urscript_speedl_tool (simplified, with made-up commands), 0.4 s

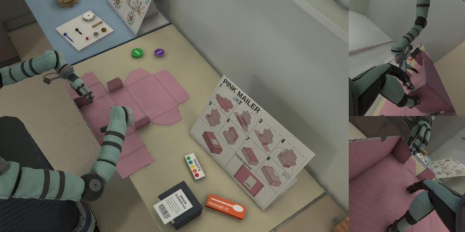R -237 1195 774, 0 100 4, -34 -4 94, 81, tips 13 -12 102, 18 89 104, 4 90 105. L -368 1131 849, 37 89 -27, -70 46 54, 45, tips 12 -10 105, 18 -67 105, 4 -68 105. Base. Camera 1207, 0 83 56, 100 0 0

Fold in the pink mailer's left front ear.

right: speedl(in_tool([0.000, -0.001, 0.000, 0.00, 0.00, 0.00]), a=5)
right: rq_move(22)
right: set_thumb([0.000, 0.000, 0.000])
right: set_index([0.000, 0.000, 0.000])
right: set_middle([0.000, 0.000, 0.000])
left: speedl(in_tool([0.091, -0.055, 0.080, -0.37, 0.21, 0.47]), a=5)
left: rq_move(121)
left: set_thumb([0.001, -0.003, 0.000])
left: set_index([0.000, 0.000, 0.000])
left: set_middle([0.000, 0.000, 0.000])
set_base([0.000, 0.000, 0.000])
